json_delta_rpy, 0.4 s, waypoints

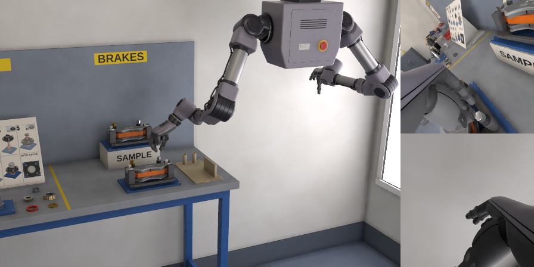R 418 -400 1178, 42 -11 -90, 87 -22 43, 96, tips 15 -12 123, 26 105 124, 5 106 125, -16 106 122, -40 102 103. L 269 531 993, 1 7 -100, -16 -98 -7, 7, tips 15 -39 122, 22 -60 127, 5 -61 126, -12 -42 58, -28 -39 52. Base. Camera -1845 1240 1783, 87 -38 -31, -39 -92 1

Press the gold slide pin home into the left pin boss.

{"right": {"position": {"x": -0.2, "y": 0.0, "z": -0.2}, "thumb": {"thumb_x": 0.0, "thumb_y": 0.1, "thumb_z": 0.0}}, "left": {"position": {"x": -27.3, "y": -9.3, "z": 24.7}, "rotation": {"roll": -0.1, "pitch": 0.1, "yaw": 0.1}, "grip": 0.77, "thumb": {"thumb_x": 0.3, "thumb_y": 37.4, "thumb_z": 1.2}, "index": {"index_x": 2.8, "index_y": -31.2, "index_z": -0.9}, "middle": {"middle_x": 0.0, "middle_y": -30.3, "middle_z": -0.1}, "ring": {"ring_x": 0.1, "ring_y": 1.6, "ring_z": 7.8}, "little": {"little_x": 0.3, "little_y": 1.7, "little_z": 6.9}}, "base": {"forward": 0.0, "left": 0.1, "turn_left": 0.0}}
